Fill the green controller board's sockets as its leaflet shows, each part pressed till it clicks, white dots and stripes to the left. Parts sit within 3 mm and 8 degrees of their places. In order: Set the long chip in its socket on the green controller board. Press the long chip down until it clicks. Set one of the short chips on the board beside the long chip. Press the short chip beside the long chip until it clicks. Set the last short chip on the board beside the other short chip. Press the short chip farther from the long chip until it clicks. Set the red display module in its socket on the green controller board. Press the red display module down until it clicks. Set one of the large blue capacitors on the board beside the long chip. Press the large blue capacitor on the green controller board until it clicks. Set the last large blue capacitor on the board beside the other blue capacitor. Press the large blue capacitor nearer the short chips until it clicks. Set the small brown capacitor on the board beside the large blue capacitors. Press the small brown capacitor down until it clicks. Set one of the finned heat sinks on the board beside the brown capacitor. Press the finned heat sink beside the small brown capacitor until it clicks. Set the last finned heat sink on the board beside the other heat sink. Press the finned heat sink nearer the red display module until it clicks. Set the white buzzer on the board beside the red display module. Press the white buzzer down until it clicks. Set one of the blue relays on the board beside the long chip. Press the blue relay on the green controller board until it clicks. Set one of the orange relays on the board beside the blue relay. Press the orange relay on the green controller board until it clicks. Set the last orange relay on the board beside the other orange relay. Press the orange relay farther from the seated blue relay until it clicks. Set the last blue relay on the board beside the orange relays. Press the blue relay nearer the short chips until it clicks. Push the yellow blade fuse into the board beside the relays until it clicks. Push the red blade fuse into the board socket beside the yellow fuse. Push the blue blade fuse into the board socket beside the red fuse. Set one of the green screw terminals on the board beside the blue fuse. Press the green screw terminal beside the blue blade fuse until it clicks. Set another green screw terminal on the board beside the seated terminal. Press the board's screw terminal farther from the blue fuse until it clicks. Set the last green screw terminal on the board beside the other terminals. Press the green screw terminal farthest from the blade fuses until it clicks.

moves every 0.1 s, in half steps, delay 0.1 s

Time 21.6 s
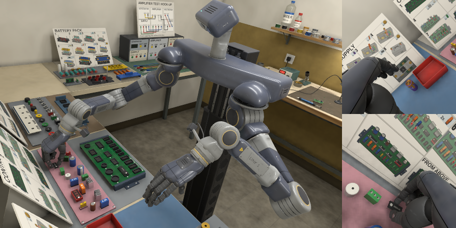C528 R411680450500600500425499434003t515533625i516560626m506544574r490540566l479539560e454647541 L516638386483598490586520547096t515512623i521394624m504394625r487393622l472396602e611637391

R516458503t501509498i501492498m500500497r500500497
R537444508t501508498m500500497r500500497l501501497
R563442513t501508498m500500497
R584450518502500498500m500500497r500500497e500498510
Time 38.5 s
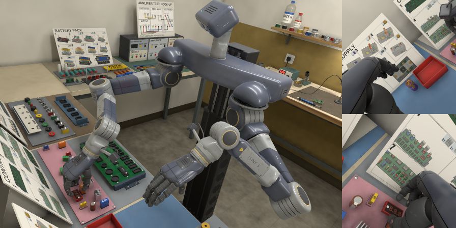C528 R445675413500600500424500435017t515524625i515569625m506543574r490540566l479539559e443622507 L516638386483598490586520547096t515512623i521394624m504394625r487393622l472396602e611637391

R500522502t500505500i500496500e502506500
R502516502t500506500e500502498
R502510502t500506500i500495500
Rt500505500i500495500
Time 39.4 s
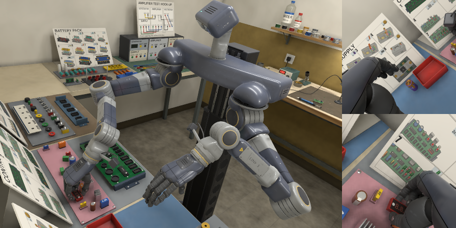C528 R445679413500600500425500434010t515530624i515565625m506544574r490540566l479539559e444625507 L516638386483598490586520547096t515512623i521394624m504394625r487393622l472396602e611637391

R502442527t501511497m500500497r500500497l501501498
R503448554m500500497l501501498e483476543
R503464584m500500497r500500497l501501498e480484574
R502480607m500500497r500500497l500500498e486498595
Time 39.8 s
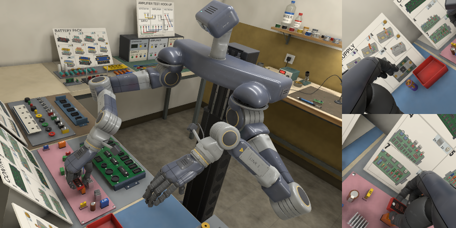C528 R445668419500600500425500434009t515531624i515565625m506544569r490540561l479540555e441620512 L516638385483598491586520547096t515512623i521394624m504394625r487393622l472396602e611637391

R504492617e496510607
R506496618i502489497m500500497r500501497l500500498e505508611
R506500618e514506615
R504504617m500500497l500501498e526504620
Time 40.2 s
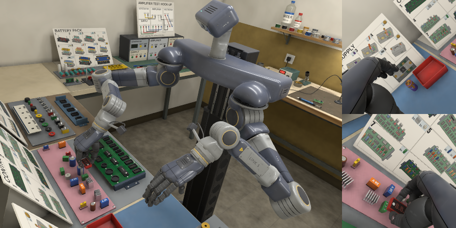C528 R446665440500600499425499434009t515531624i515565625m506544567r490540559l479540553e440621535 L516638386483598490586520547096t515512623i521394624m504394625r487393622l472396602e611637391

R504508617e539502625
R506510616500502500500m500501498r500501499e553500626
R505514610e566498620
R506520599e575496608
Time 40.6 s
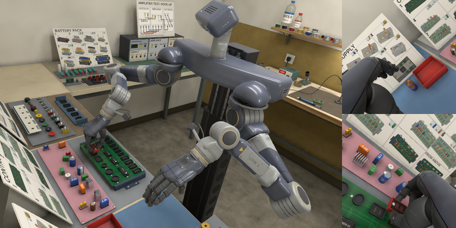C528 R446666465499600499424499435009t515531624i515565625m506544564r490541557l478541551e448621563 L516638386483598490586520547096t515512623i521394624m504394625r487393622l472396602e611637391

R505526575r499502499
R502528547
R501518523
R500506508
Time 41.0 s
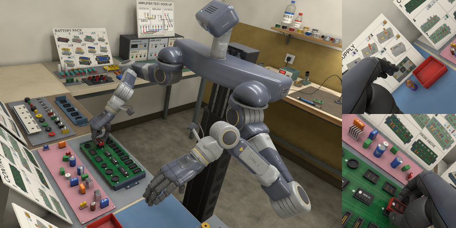C528 R447671484499600499424499435009t515531624i515565625m506545563r490542556l478541551e463621581 L516638386483598490586520547096t515512623i521394624m504394625r487393622l472396602e611637391

hold
hold
hold
hold
R502500500502500500500
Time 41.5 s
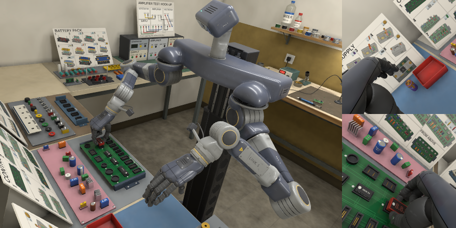C528 R447673485499600499424499435009t515531624i515565625m506545563r490543556l478541551e464621582 L516638386483598490586520547096t515512623i521394624m504394625r487393622l472396602e611637391

R504502501502500502500
R504504501
R502506500t500508498i501492498
R502506500t500503499i500497499
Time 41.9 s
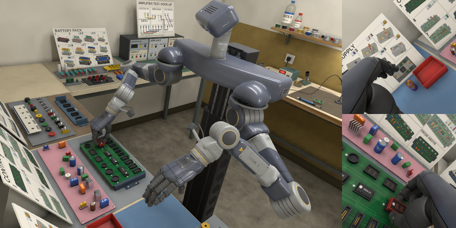C528 R447674485498600500424499435009t515531624i515565625m506545563r490543556l478541551e463622582 L516638386483598490586520547096t515512623i521394624m504394625r487393622l472396602e611637391

R502506500t500499500i500501500
Rt500498500i500502500
Rt500497500i500503500
Rt500496500i500504500
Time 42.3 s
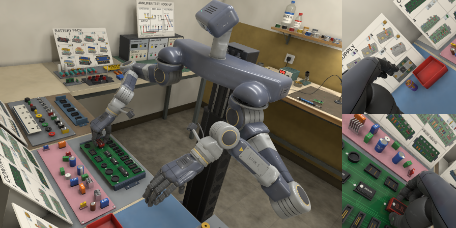C528 R447675485498600500424499435012t515529624i515567625m506545563r490543556l478541551e464623582 L516638386483598490586520547096t515512623i521394624m504394625r487393622l472396602e611637391

R502498502t500494500i500504500m500499505r500498504l500500503
R502496502i500502500m500499506r500499504l500499503
R500492500t500495500i500503500m500500507r500498507l501498506
R500482500m500500506
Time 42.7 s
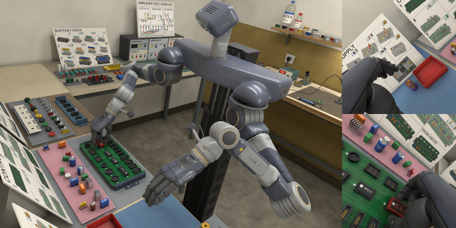C528 R447675485498600500424499435019t515524624i515571625m506544567r490542559l478541553e464623582 L516638386483598490586520547096t515512623i521394624m504394625r487393622l472396602e611637391

R503474503m500500505r500500504l500500503
R510478512r500500502l500500502
R515488524m500500502r500500502l500500502
R519498528500500498500
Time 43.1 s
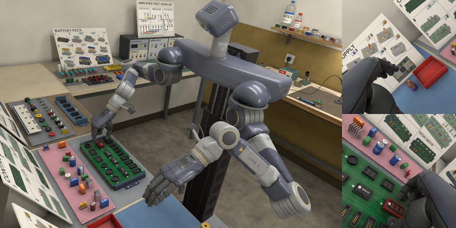C528 R448670487498600500424499435023t515521624i515573625m506544573r490541564l478540558e464620583 L516638386483598490586519547096t515512623i521394624m504394625r487393622l472396602e611637391

R519506528r500500502
R512514519498500498500
R502520509
R499522506e507502504
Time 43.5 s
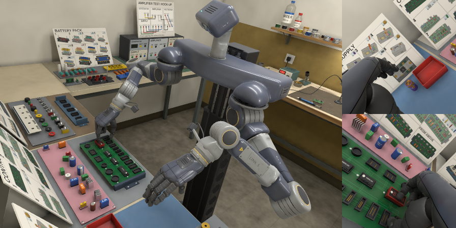C528 R451671491499600499424499435023t515521624i515573625m506544574r490541566l478540559e470620588 L516638386483598490586520547096t515512623i521394624m504394625r487393622l472396602e611637391

R500530508
R498536510i500501501
R498540510505502495500i500501502
R500540510
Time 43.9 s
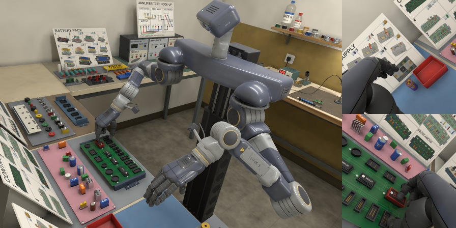C528 R451672491497600496425495434022t515521624i515571623m506544574r490541566l478540559e473620590 L517638386483598490586520547096t515512623i521394624m504394625r487393622l472396602e611637391

Ri500502503
Ri500503503
hold
R498536510
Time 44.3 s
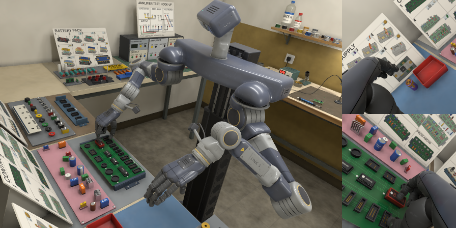C528 R451672491495600495425493435022t515521624i515571624m506544574r490541566l478540559e474621590 L517638386483598490586520547096t515512623i521394624m504394625r487393622l472396602e611638391

R501514506i500504503
R500492498i500502501
R492482472508498493500t501506499i501494499r500500499
R483476443505494497500t501502500i500497499r500499500
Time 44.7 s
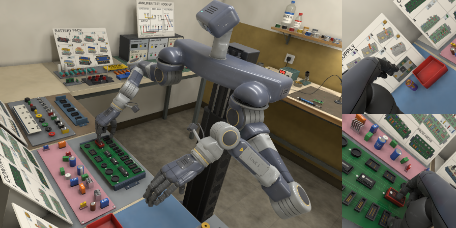C528 R451671491499600499424498435023t515521624i515573626m506544574r490541566l478540559e471620589 L516638386483598490586520547096t515512623i521394624m504394625r487393622l472396602e611638391

R478480420502492498500t500501500e410496415
R476486403500490500500e412496402
R473492394500488500500e424500396
R471498394500488500500e438500395
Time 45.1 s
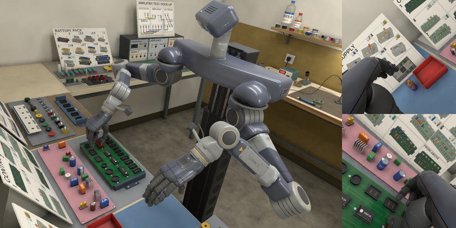C528 R445667472500600500429500430019t515523624i515570626m506544574r490540566l478540559e453619572 L516638386483598490586520547096t515512623i521394624m504394625r487393622l472396602e611637391

R473502398500490502500e453502404
R473504404498490502500e466500411
R480508422498492502500
R485512444498494502500
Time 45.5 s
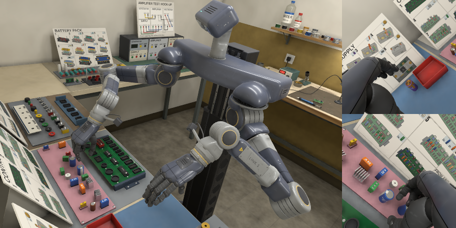C528 R439668450500600500434500425020t515523624i515571626m506544574r490540566l478540559e442619550 L516638386483598490586519547096t515512623i521394624m504394625r487393622l472396602e611637391

R492508472
R497502493
hold
R501500504500500500500
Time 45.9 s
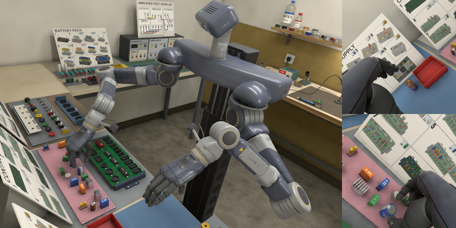C528 R438670444500600500436500423020t515523624i515571626m506544574r490540566l478540559e441620543 L516638386483598490586520547096t515512623i521394624m504394625r487393622l472396602e611637391

hold
hold
R500508502500490500500
R500516502500482500500
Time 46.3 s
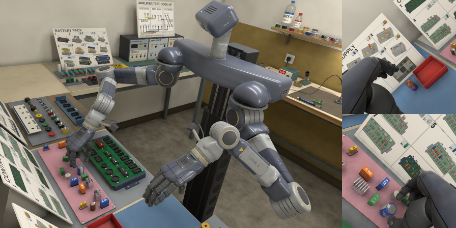C528 R438670444500600500437500423020t515523624i515571626m506544574r490540566l478540559e441620543 L516638386483598490586520547096t515512623i521394624m504394625r487393622l472396602e611637391

R502522502500486500500
R502522502500492500500t500503500i500494499
R502518502t500504500
R502510502i500494500
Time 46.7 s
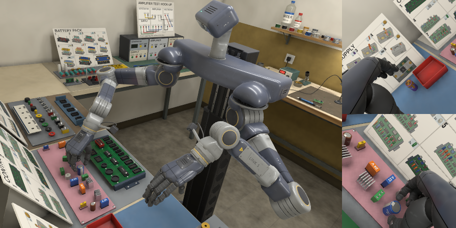C528 R438675444500600500444500417017t515524624i515568625m506544574r490540566l478540559e442622545 L516638386483598490586520547096t515512623i521394624m504394625r487393622l472396602e611637391

R502504502t500504500i500496500
Rt500503500i500496500
Rt500501500i500499500
R502496500t500503500i500495499
R506480501t500507498i501491497m500500497r500501498l501500498e495484497
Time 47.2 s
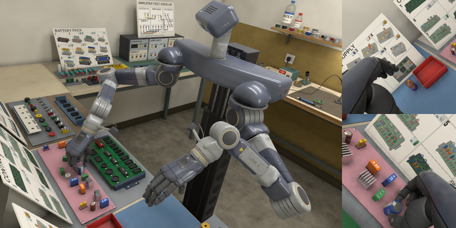C528 R438676445500600500444500417012t515527624i515564626m506544574r490540566l478540559e442623545 L516638386483598490586520547096t515512623i521394624m504394625r487393622l472396602e611637391

R515464499t501511497i502488496r500500497e491474492
R539456492m500500497l501501497
R568458486t501512497m500500497r500500497
R590470482m500500497r500500497l501500498
